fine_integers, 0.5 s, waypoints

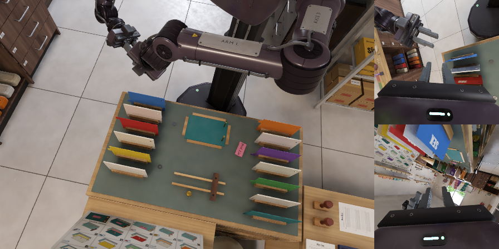R 396 -172 221, 16 96 -24, -89 4 -46, 26. L 455 -102 287, -10 -54 -84, -10 84 -53, 26. Base. Camera 770 324 988, -34 -22 -91, -65 76 6
39616,-17200,22094,-15103,10819,6413,2611,45506,-10153,28732,1010,-28941,8419,2619,0,0,0

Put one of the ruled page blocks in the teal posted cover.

37616,-7512,19596,-14310,5117,1967,2611,47345,-7906,24976,13059,-23476,7238,2619,3,-4,-1
